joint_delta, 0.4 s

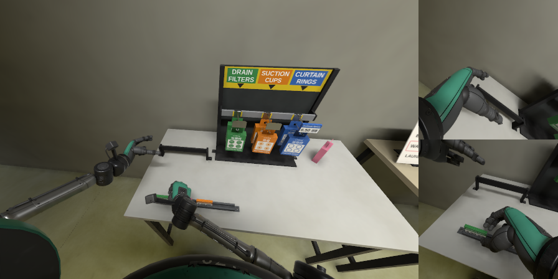R joints 14 3 -67 92 -17 -58 85, 331 198 67, 2 49 -87, 100 -1 2, 23, tips 15 27 125, 24 66 126, 6 66 125, -10 41 66, -21 39 59. L joints -7 65 -21 104 138 12 -1, 509 309 189, 60 -71 -38, -76 -65 1, 96, tips 15 12 123, 24 -105 125, 6 -107 125, -10 -40 66, -21 -39 59. Torso joints 409. Base. Head 6 43. Camera 86 8 653, 72 7 -69, 10 -100 0

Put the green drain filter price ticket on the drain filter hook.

R533453473404488536548501t500499500i500500500m500500500r500500500l501500500 L502502498501502502499500t500500500i500500500m500500500r500500500l500500500 B500500500
